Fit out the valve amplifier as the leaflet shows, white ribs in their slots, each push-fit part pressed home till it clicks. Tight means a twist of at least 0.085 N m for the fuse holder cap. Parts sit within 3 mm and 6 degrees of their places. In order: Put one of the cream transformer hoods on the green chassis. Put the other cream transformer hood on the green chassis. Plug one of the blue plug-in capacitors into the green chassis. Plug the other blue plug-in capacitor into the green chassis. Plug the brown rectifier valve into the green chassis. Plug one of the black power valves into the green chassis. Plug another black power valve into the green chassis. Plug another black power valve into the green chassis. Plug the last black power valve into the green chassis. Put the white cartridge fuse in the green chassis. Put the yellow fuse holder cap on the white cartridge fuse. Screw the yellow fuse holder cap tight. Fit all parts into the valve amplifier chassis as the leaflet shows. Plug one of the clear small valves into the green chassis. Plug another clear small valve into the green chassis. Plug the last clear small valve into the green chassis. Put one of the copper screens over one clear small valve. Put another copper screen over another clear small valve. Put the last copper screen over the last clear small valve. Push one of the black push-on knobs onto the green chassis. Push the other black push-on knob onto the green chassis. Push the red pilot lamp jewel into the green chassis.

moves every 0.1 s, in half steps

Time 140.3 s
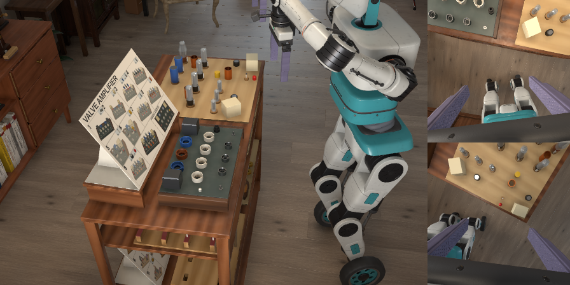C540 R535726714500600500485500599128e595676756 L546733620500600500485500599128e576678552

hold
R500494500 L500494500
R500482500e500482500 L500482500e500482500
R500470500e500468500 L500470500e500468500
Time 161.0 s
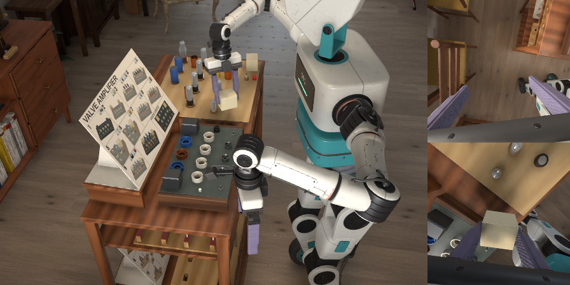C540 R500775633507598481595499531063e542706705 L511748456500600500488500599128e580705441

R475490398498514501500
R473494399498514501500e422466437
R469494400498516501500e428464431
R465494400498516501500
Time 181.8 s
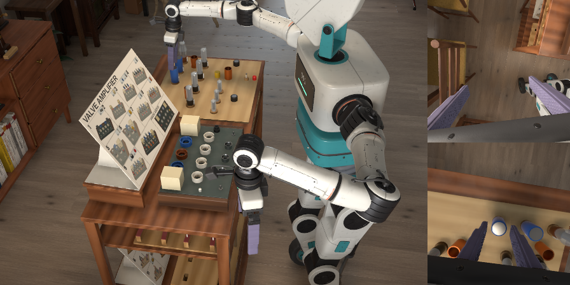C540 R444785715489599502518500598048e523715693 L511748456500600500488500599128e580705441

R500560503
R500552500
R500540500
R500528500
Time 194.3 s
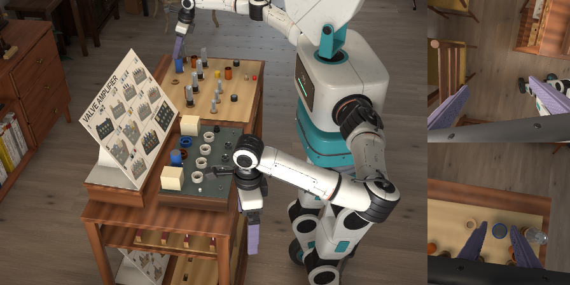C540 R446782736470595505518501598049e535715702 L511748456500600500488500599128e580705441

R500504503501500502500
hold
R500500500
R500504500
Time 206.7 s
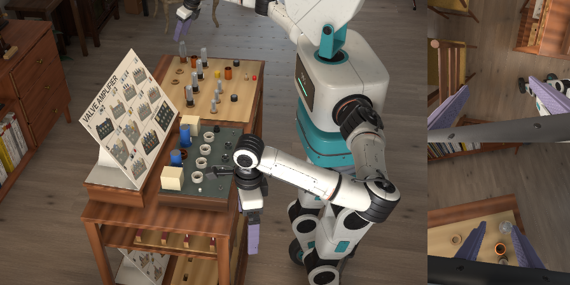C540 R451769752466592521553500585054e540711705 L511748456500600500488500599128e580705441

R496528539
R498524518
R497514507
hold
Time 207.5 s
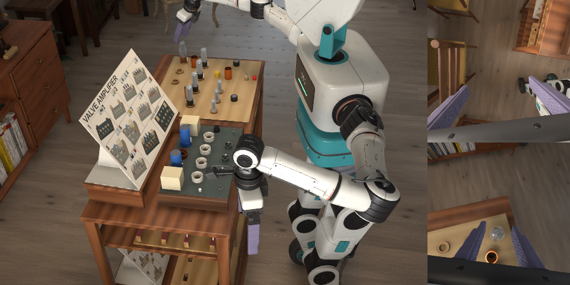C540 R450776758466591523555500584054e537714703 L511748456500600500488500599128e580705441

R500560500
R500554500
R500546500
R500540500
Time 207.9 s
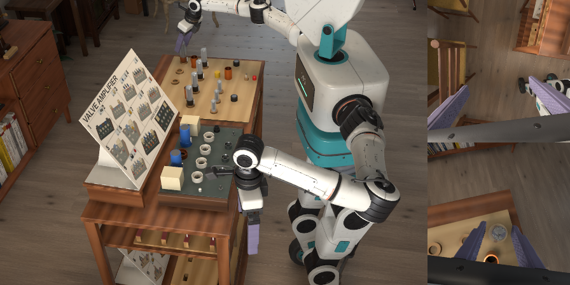C540 R450788758466591523555500584054e536718703 L511748456500600500488500599128e580705441

R500532500
R502524499
R500512500
R500504500
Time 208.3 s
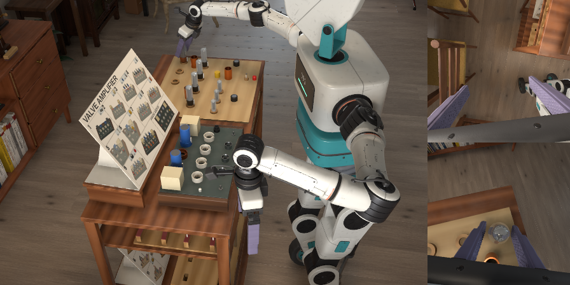C540 R450793758466591523555500584054e535721702 L511748456500600500488500599128e580705441

hold
R499500498500500500460
R500500500500500500460
R500500500500500500460
hold
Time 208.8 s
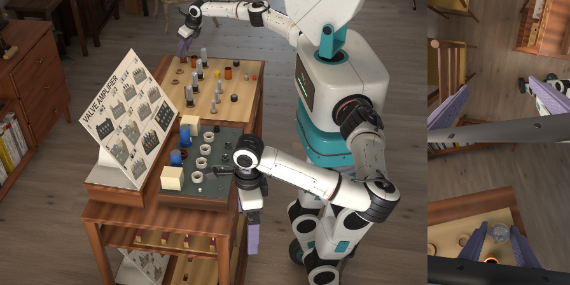C540 R450793758466591523555500584041e535721702 L511748456500600500488500599128e580705441

R500500500500500500460
R500500500500500500490
R500500500500500500490
R500500500500500500490
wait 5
R502478499
R500454493e510474510
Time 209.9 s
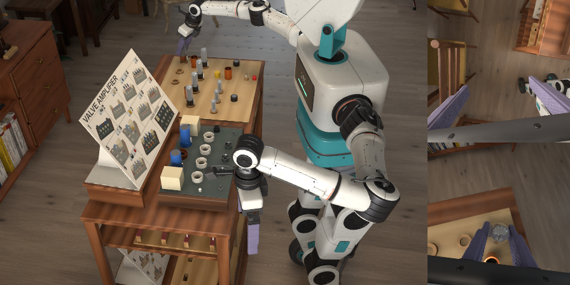C540 R450790758466591523555500584039e536720703 L511748457500600500488500599128e580705441

R502438472
R502434447
R503442424
R505454406
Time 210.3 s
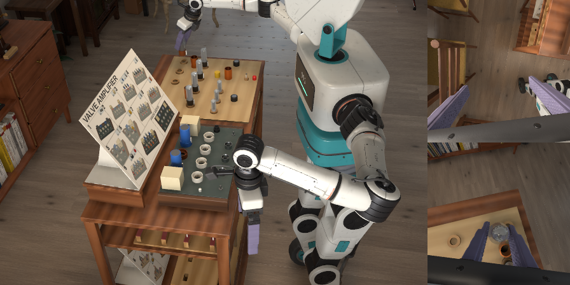C540 R451777745466591523555500584039e544714707 L511748456500600500488500599128e580704441

R506468396
R503476393
R502480391
R504480390
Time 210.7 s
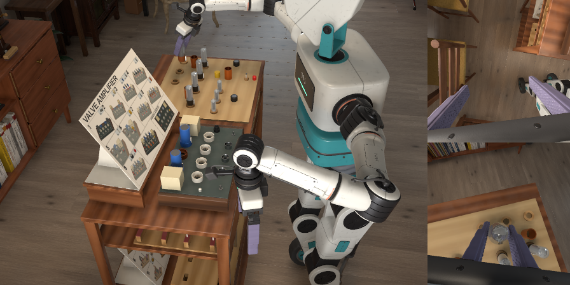C540 R451772722465591523555500584039e550713709 L511748456500600500488500599128e580704441

R504480390
R504480390e485488493 Le498500501
R505482392
R505480392
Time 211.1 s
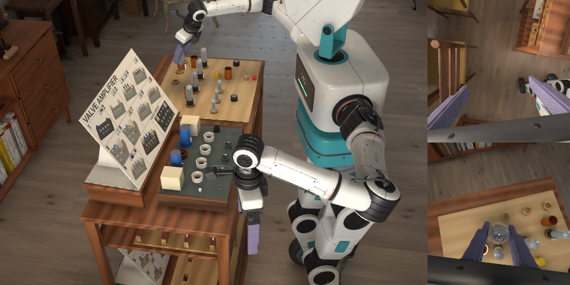C540 R452767698465591523555500584039e547712708 L511748456500600500488500599128e580705441

R505480392
R503480393
R503480393
R505482392e452478470
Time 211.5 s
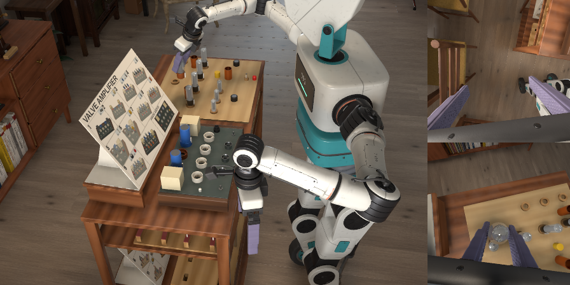C540 R453763675466591523555500584039e538709704 L511748456500600500488500599128e580704441

R504480390e449476465
R505478392e448476461
R505480392e446478455
R503480393e443480447
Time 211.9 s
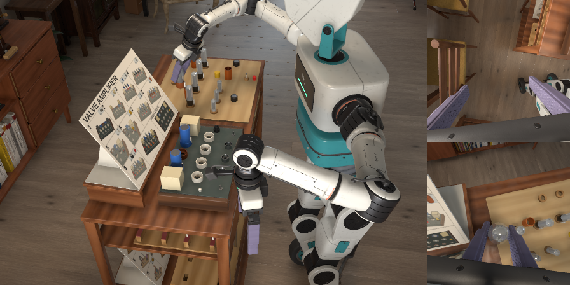C540 R454758651466591523555500584039e527704695 L511748456500600500488500599128e580705441

R503480393e444478441
R505480392e448474436
R505480392
R503480393
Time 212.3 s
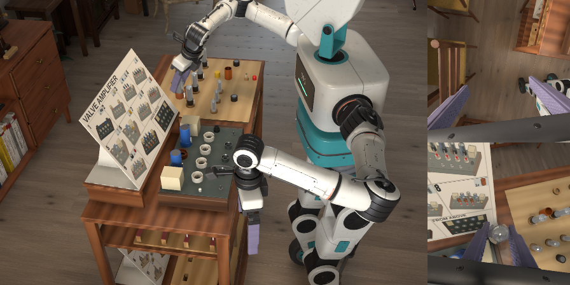C540 R455754628466591523555499584039e515699680 L511748456500600500488500599128e580704441

R503480393
R505480392498498501500
R505482392e469480414
R505488392e473482409
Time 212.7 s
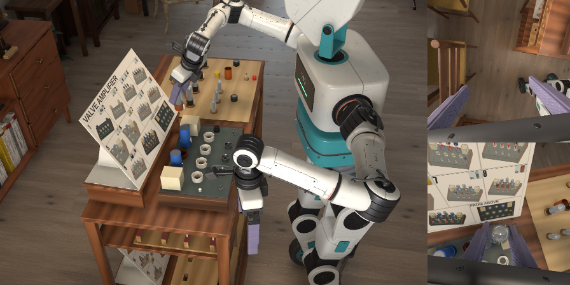C540 R456750604466591523554500584039e506695662 L511748456500600500488500599128e580705441

R504506394e476494407
R505528402e481508413
R503556420e485524433
R501576438e486536449
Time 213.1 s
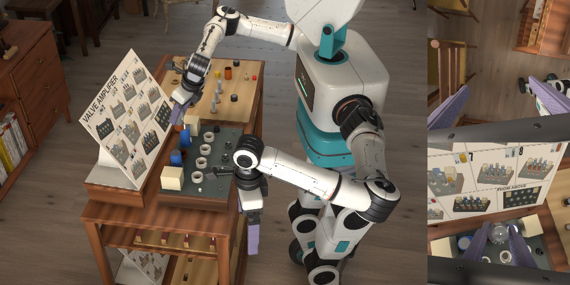C540 R457758584466591523555500584039e501696643 L511748456500600500488500599128e580704441

R500582461e490538468
R501574480
R501554492
R502536499
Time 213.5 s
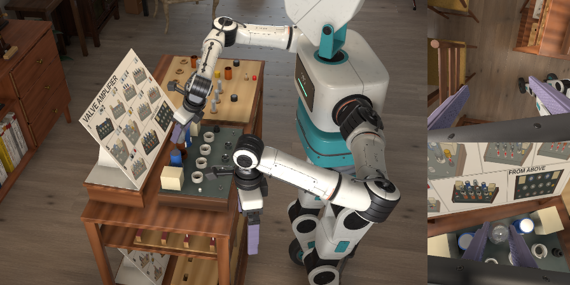C540 R457772580465591522554500584039e500704637 L511748456500600500488500599128e580705441

R500518500
hold
hold
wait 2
R500506500
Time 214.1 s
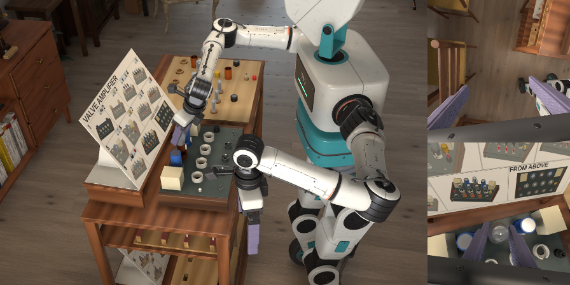C540 R457774580465591522554500584039e499705637 L511748456500600500488500599128e580704441

R500514500
R500520500
R502522499
R502522499
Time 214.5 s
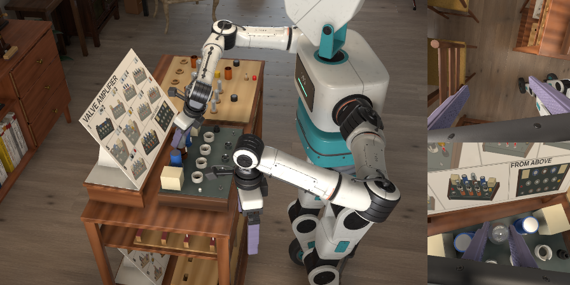C540 R457778580465591522554500584039e499707637 L511748456500600500488500599128e580704441

R500520500
R501520502500500497500
R498524501
R500530503
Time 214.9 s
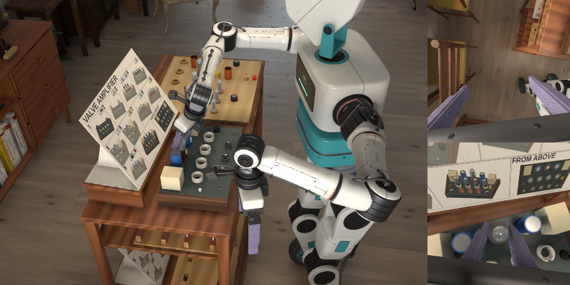C540 R457780580466591522554500584039e499709637 L511748456500600500488500599128e580704441

R500532503
R500528503
hold
hold
R501516502
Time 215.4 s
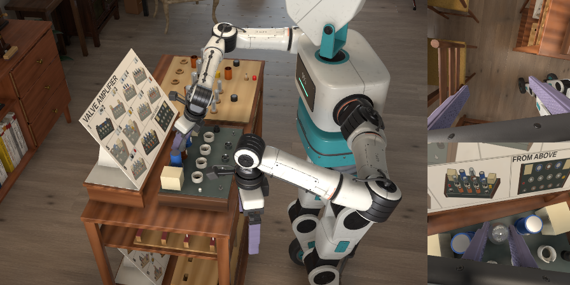C540 R457781580465591522554500584039e499710637 L511748456500600500488500599128e580704441

R501506502
R503500500
R503496500
hold
